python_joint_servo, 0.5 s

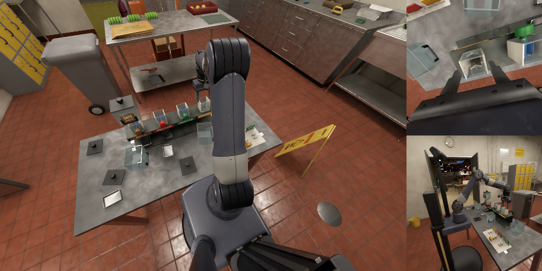R joints 14 43 67 0 70 -15, 579 -128 212, 0 0 -100, -2 100 0, 68. Torso joints 558. Base. Head -24 56. Camera 6 125 751, 51 -22 -83, -40 -92 0
arm.servo_j([0.244, 0.755, 1.163, 0.003, 1.225, -0.264])
arm.gripper.move(0.068)
torso.move(0.558)
base.move(0.000, 0.000, 0.000)
head.move(-0.411, 0.981)

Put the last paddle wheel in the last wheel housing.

arm.servo_j([0.283, 0.969, 0.749, 0.026, 1.442, -0.792])
arm.gripper.move(0.041)
head.move(-0.410, 0.980)
